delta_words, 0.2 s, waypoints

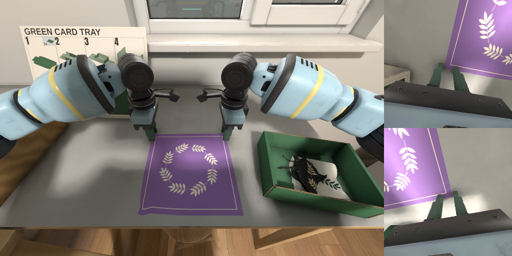R 112 360 327, 1 100 -1, 0 1 100, 26. L -131 361 325, 0 100 -2, 1 -2 -100, 26. Base. Head 0 46. Camera 1153, 0 72 70, 100 0 0

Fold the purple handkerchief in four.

R down 5 tipnear 1 open 1 L down 5 tipaway 0 B500500500
